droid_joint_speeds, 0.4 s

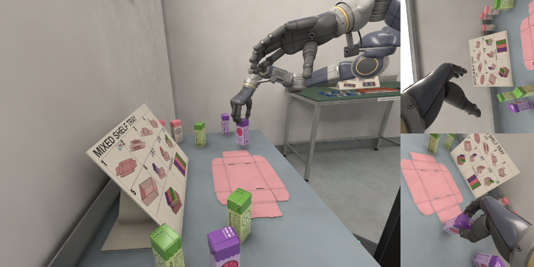R joints 50 74 -68 81 76 -71 -9, 588 -229 1024, 0 0 -100, 83 56 0, 34, tips 15 21 124, 24 71 125, 7 70 126, -10 42 57, -22 42 52. L joints 33 94 -57 100 44 -85 -8, 592 144 1255, 63 47 -62, -67 74 -11, 96, tips 15 12 123, 21 -106 124, 4 -106 125, -13 -107 122, -28 -104 102. Torso joints 602. Base. Camera 774 584 1293, 1 -93 -37, -100 2 -7

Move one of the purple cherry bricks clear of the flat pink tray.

[-0.25, 0.07, 0.08, -0.72, 0.13, 0.10, -0.49, 0.80, 0.000, 0.000, 0.000, 0.000, 0.000, 0.000, 0.000, 0.000, 0.000, 0.000, 0.003, -0.002, 0.000, 0.000, 0.000, 0.00, 0.01, 0.00, 0.00, 0.00, -0.01, 0.00, 0.00, 0.000, 0.000, 0.000, 0.000, 0.000, 0.000, 0.000, 0.000, 0.000, 0.000, 0.000, 0.000, 0.000, 0.000, 0.000, -0.001, 0.000, 0.000, 0.000]
